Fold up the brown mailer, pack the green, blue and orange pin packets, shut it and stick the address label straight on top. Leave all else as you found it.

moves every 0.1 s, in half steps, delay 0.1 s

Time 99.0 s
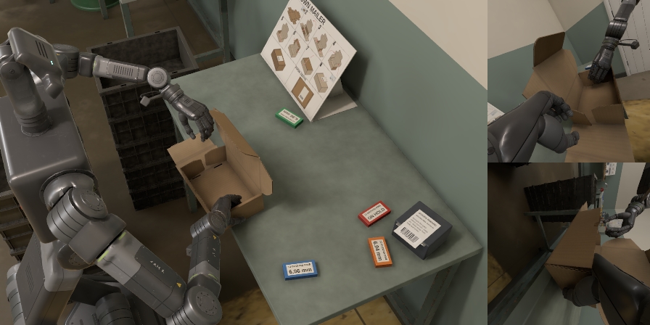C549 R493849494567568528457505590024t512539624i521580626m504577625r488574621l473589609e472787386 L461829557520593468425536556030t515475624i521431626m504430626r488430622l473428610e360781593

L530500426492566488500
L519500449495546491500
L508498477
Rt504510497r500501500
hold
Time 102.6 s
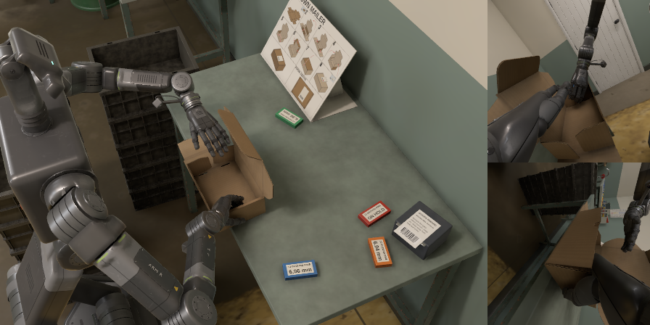C549 R494849493570569520467505594024t513540624i521580626m505577624r488574621l473589609e469791386 L466829545514590459449542575028t557397574i527359600m504348604r483358600l461379587e374789588

L512552484500496500500t499499500i500498498m500499499
L520580476t499500501
L526588477502498501500t500501501
L522574481t501501501m500501500
L511550490
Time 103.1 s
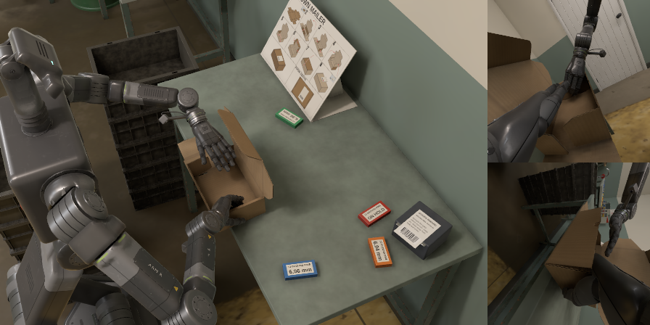C549 R494849493570569521467505594024t513540624i521580626m505577624r488574621l473589609e469791386 L470845541514590459448542574028t556396574i527356596m504349605r483356598l460377585e378795582

L503524497t499500500m500501500
L500508500m500496495
hold
hold
hold
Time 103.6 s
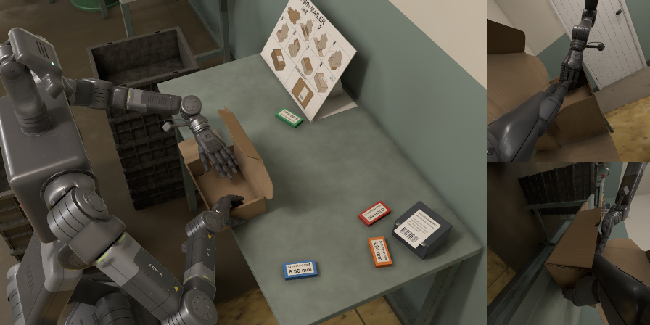C549 R494849493570569520467505594024t513540624i521580626m505577624r488574621l473589609e469791386 L471850540515590460448542574028t555396574i527356596m504350606r483356598l460377585e380798579

hold
hold
L498496499
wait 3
L500502500
L501506498
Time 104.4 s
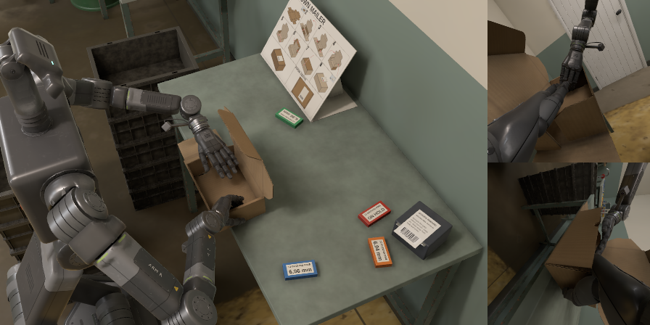C549 R494849493570569520467505594024t513540624i521580626m505577624r488574621l473589609e469791386 L471850540515590460448542574028t555396574i527356596m504350606r483356598l460377585e380798579

L501510498
L500512500
L498514499
L498516499t499499500
L496518498499500502500
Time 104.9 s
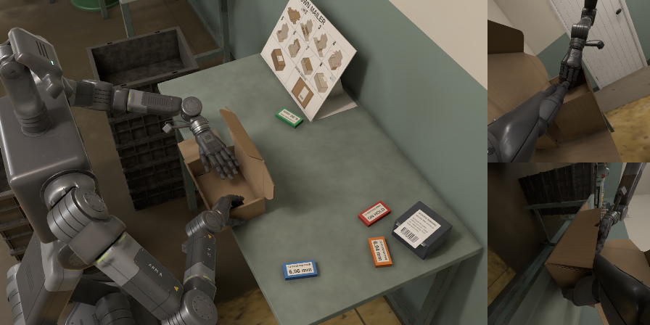C549 R494849493570569520467505594024t513540624i521580626m505577624r488574621l473589609e469791386 L471852540515590460448542574028t555396574i527356596m504350606r483356598l460377585e381799578

L495518497
L495518497t501501500
Rt500509497m499497500 Lt502501500
hold
hold
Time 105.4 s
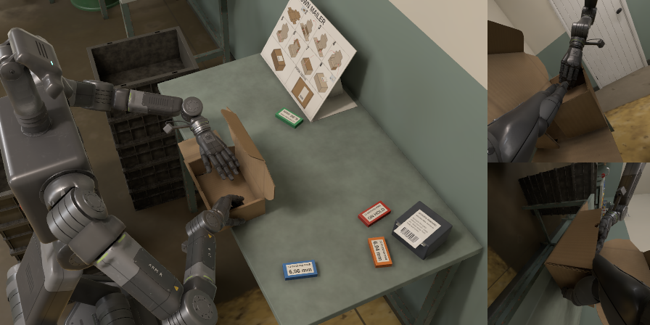C549 R494849493569569520468505594024t514540624i521580626m505577624r488574621l473589609e469791387 L472852541515590460447542574027t554395574i527356596m504350606r483356598l460377585e381799578

R500496500502498496500t500507498i500497500 Lt503501500
R499490502500494496500t500502499i500499500m500499500l500501500 L493520497
R500484504500490496500t500499500i500501500m500501500r500501500 L493522497t503501501
R499482506501490498500t499499500i500502500m500502500r500502500
R499482506501490498500t499499500i500503500m500503500r500503500l500502499
R499482506501492498500t499500499i500502500m500503500r500503500l500503499 L489520495
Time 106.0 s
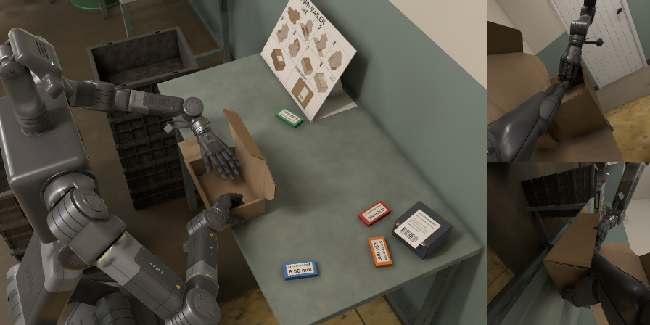C549 R494847494569569523463506593028t515536625i521582626m504577624r488575621l473589609e471789386 L472853541514590460447541574028t556396574i527356596m504350606r483356598l460377585e382799577

Rt499496499i500504500m500505500r500505500l500505498 L489522495t504502500
R499494502500498500500t500489499i500503500r500502500l500503499 Lt504502500
Rt501483499i500502500m500501501r499500500
Rt501484499m500498501r500497500l500499500
Rt501493500m500497501r500496500 L487522494t503501500
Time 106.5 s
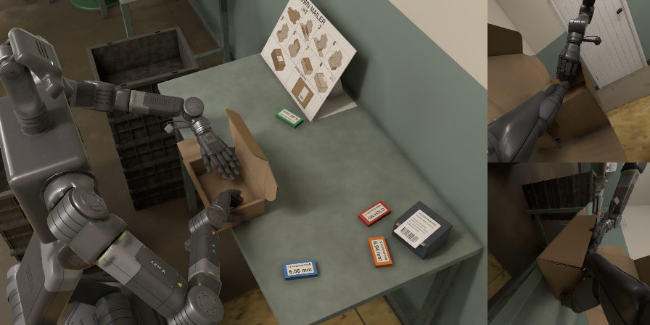C549 R494844495569568526460506591048t515522624i521588626m504582625r487579621l473593608e473787386 L472853541514590460447541574028t555396575i527356596m504350606r483356598l460377585e382799577

Rt500499500m500496500r500496500l500498501 L487524494
Rt500503500m500496500l499501500 Lt503501500
R499498497i501498499m500496500r500499500l499498500
Rm500496500
Rm500496500l499498500
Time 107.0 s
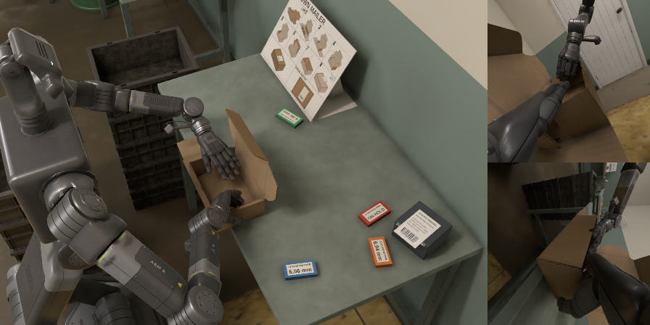C549 R494844494569568526460506591049t515519624i521587625m504578625r487575622l472588609e473786386 L472853541514590460447541574028t556396574i527356596m504350606r483356598l460377585e382799577

Ri500499500l500498500
Rm500496499l500498500
R500500500l501494500
Rm500496499l500494500
Rl500494500
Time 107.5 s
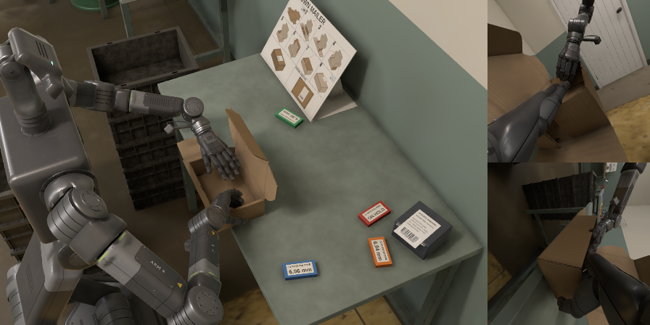C549 R494844494569568526460506591047t515519624i521586625m504576625r487575622l472584609e473786386 L472853541515590460447541574028t556396574i527356596m504350606r483356598l460377585e382799577

Ri500499500m500496499l500495500
Ri500497500l500497500
Ri500496500
Ri500496501m500496500
hold
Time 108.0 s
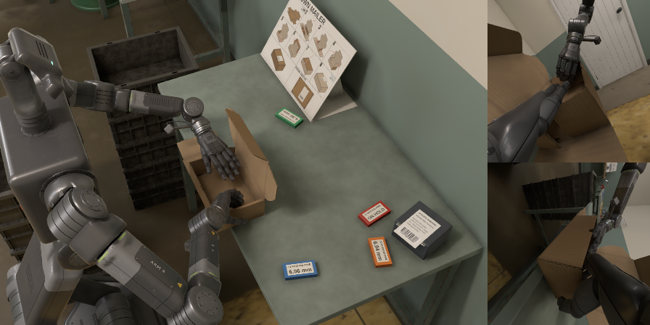C549 R494844494569568526460506591045t515520624i521584625m504575625r487575622l472577609e473786386 L472853541515590460447541574028t556396574i527356596m504350606r483356598l460377585e382799577

Ri500497501
L490524493
L492528494
Rm501499499 L493528497
Ri499498499 L493530497
